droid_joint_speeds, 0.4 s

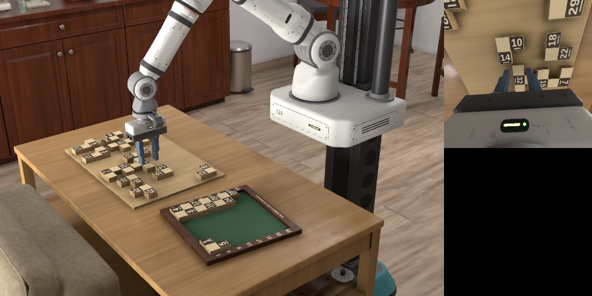R joints 13 48 97 1 36 -103, 611 -125 50, 0 1 -100, 100 -1 0, 36. Torso joints 562. Base. Camera 1389 1277 835, -54 -72 -43, -80 60 -2

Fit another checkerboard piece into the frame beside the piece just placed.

[0.01, 0.01, 0.00, 0.01, 0.00, 0.00, 0.68, 0.000, 0.000, 0.000, 0.000]
